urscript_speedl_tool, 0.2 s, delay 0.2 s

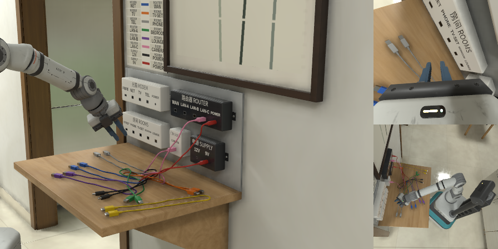R -230 470 1828, 47 80 38, 85 -52 5, 22. Base. Camera 564, 0 23 97, 100 0 0

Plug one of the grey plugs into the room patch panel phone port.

speedl(in_tool([0.098, -0.055, 0.033, 0.99, 0.41, -0.31]), a=5)
rq_move(203)
set_base([0.000, 0.000, 0.00])
